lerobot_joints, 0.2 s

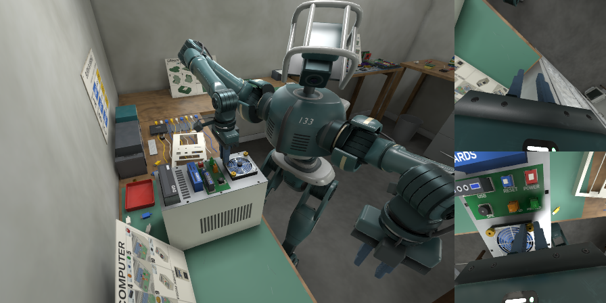R joints 135 32 -113 119 -55 76 92, 340 -94 273, 0 1 -100, -29 -96 -1, 15. L joints 127 70 -103 99 106 -110 38, 400 390 326, 0 0 -100, -14 99 0, 27. Torso joints 338. Base. Camera 754 349 759, -55 -57 -60, -73 68 2
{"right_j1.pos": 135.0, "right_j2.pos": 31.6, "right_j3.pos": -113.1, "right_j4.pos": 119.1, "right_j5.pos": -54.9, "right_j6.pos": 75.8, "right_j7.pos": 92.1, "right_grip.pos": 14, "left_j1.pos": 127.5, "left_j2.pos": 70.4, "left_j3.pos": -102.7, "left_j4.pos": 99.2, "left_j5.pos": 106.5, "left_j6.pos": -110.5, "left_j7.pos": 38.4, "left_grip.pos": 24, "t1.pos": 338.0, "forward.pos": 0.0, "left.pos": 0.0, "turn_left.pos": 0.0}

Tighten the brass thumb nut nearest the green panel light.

{"right_j1.pos": 139.7, "right_j2.pos": 29.4, "right_j3.pos": -118.3, "right_j4.pos": 118.8, "right_j5.pos": -51.7, "right_j6.pos": 72.6, "right_j7.pos": 116.7, "right_grip.pos": 7, "left_j1.pos": 127.5, "left_j2.pos": 70.2, "left_j3.pos": -102.6, "left_j4.pos": 99.0, "left_j5.pos": 106.5, "left_j6.pos": -110.5, "left_j7.pos": 38.4, "left_grip.pos": 24, "t1.pos": 337.2, "forward.pos": 0.0, "left.pos": 0.0, "turn_left.pos": 0.0}
